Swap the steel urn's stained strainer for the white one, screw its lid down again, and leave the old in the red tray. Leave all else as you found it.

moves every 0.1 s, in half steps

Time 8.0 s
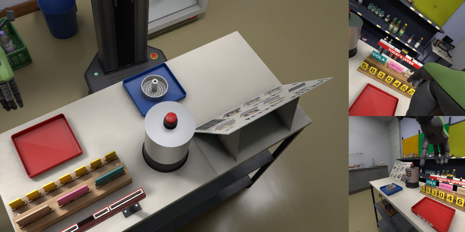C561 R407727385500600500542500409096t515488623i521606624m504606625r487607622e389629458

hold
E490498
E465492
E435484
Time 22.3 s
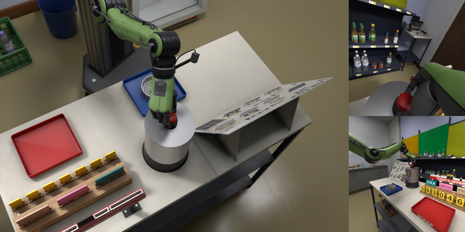C561 R518738372530595488466499406024t515520624i515574626m506543573r490541565e467717456

R493504507480534449500m500500501
R498502504487518470500
R500500502495506489500
R502500500498500498500
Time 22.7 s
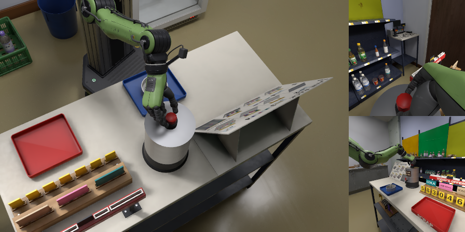C561 R518738372549583473451500413023t515520624i515573626m506543574r490541566e459723459

hold
hold
Rt500504500i500494500
hold
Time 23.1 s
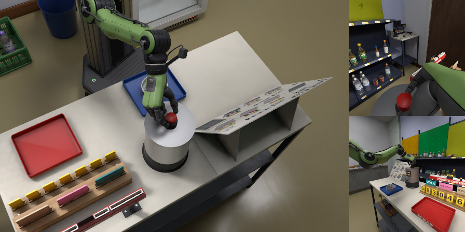C561 R518738372549583472451500413022t515521624i515572626m506543574r490541566e459723460

Rt500504500i500493499
R502500500t500504500i500498499
Rt500504500
Rt500501500i500496500
Rt500507498i501489498m500500498r500500499
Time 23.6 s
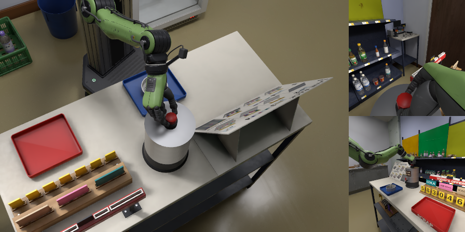C561 R518738372549583472451500413016t515525624i515570626m506543574r490541566e459723460

Rt501513496i502482495m500500497r500500497
R502500500502498504500t501515496i503481494m500500497
R504498498511488523500t501516496i503481495m500500497r500500497
R506496497521470547500i503482495m500500497r500500497
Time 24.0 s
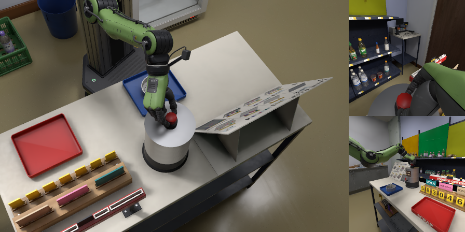C561 R518738372540589480456499410014t516526624i515567625m507543570r490541562e462721458

R513494495523446565500m500500497
R513496495518424571500m500500497r500500497
R512498499508410571500
R510500503496404566500m500500497r500501497
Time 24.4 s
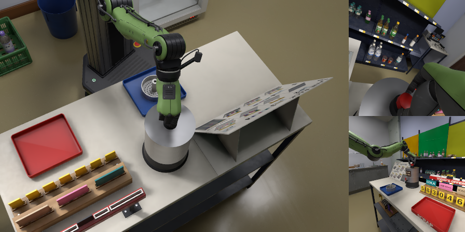C561 R519738372496600499512499401014t516526624i515567625m507544567r490541559e474712453

R507500507483402562500
R507502511473404561500m500500497r500501498
R505504513461406558500
R500506514449412554500
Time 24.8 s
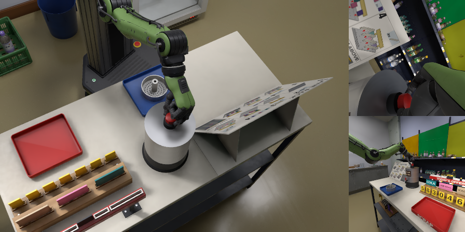C561 R519738372466586462573499432014t516526624i515567625m507544563r490542556e473717457

R498506514447428542500m500502499r500501499
R497506510454446531500
R497504506472470517500
R500500504489488507500
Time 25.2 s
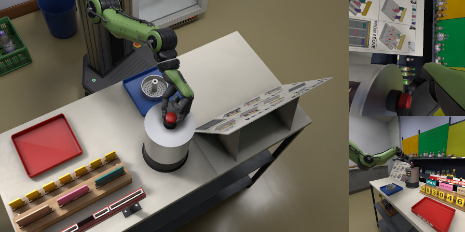C561 R519738373469565430591500460015t516526624i515568625m507545563r490543556e462726463

hold
hold
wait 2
R498498500502504498500t499508498i501491498
R498498498509510495500t501500500i500499500
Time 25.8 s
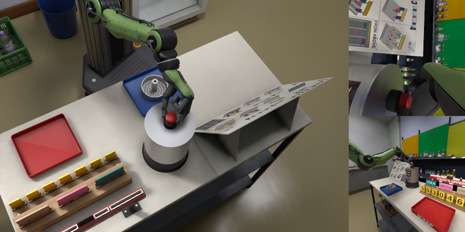C561 R519738373469565431591500459015t516526624i515568625m507545563r490543556e462726463

R499496494528530483500t500498500i500501500
R499494490546554471500t500497500i500502500
R499494488551572458500t500496500i500503500
R497494488548584449500i500503500
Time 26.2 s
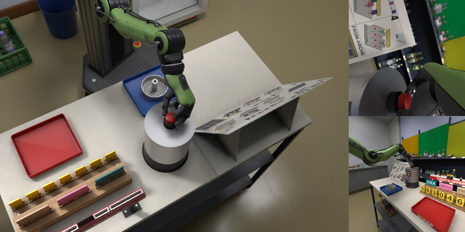C561 R519738372466587464572499430020t516523624i515571626m507545563r490543556e472718457

R493494491539592442500
R491494493527596441500t500498500m500499504r500499504
R488496497513596437500t499499500m500498507r500497506
R488498499503594436500t499499500m500498507r500498508
